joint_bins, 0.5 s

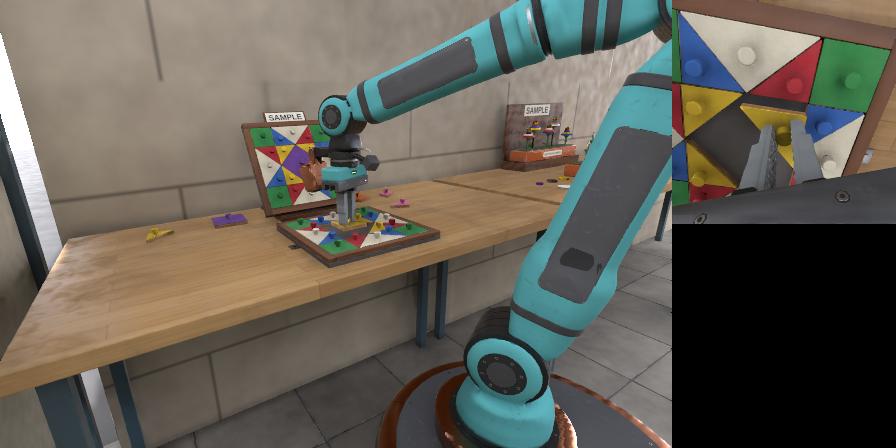R joints -16 -22 129 0 72 4, 406 100 60, 0 0 -100, -22 98 0, 15. Camera -183 603 286, 75 -60 -29, -63 -77 -4

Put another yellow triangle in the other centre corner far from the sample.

126 130 135 128 119 130 28
